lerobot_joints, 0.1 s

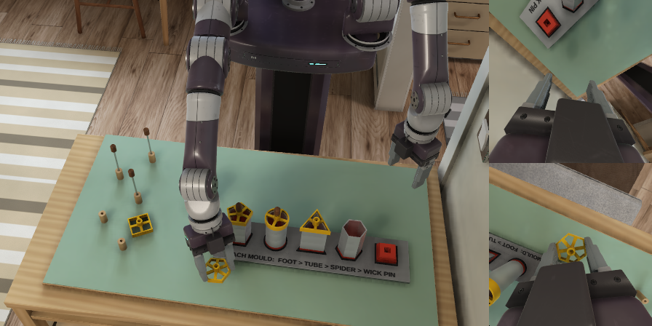R joints -5 75 7 40 14 40 -38, 686 -102 939, 28 18 -94, 55 -84 1, 54. L joints 16 11 47 82 0 40 -66, 432 294 1043, 0 0 -100, -76 -65 0, 69. Torso joints 820. Base. Camera 1287 50 2018, -64 -10 -76, -15 99 0
{"right_j1.pos": -4.8, "right_j2.pos": 75.4, "right_j3.pos": 7.3, "right_j4.pos": 40.2, "right_j5.pos": 13.8, "right_j6.pos": 40.4, "right_j7.pos": -37.7, "right_grip.pos": 57, "left_j1.pos": 16.0, "left_j2.pos": 11.2, "left_j3.pos": 46.8, "left_j4.pos": 82.1, "left_j5.pos": 0.2, "left_j6.pos": 39.7, "left_j7.pos": -65.9, "left_grip.pos": 74, "t1.pos": 819.5, "forward.pos": 0.0, "left.pos": 0.0, "turn_left.pos": 0.0}

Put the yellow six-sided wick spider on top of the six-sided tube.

{"right_j1.pos": -8.5, "right_j2.pos": 65.8, "right_j3.pos": 10.0, "right_j4.pos": 47.8, "right_j5.pos": 12.0, "right_j6.pos": 39.4, "right_j7.pos": -32.4, "right_grip.pos": 47, "left_j1.pos": 16.0, "left_j2.pos": 11.3, "left_j3.pos": 46.8, "left_j4.pos": 82.1, "left_j5.pos": 0.2, "left_j6.pos": 39.7, "left_j7.pos": -65.9, "left_grip.pos": 74, "t1.pos": 819.5, "forward.pos": 0.0, "left.pos": -0.2, "turn_left.pos": 0.0}
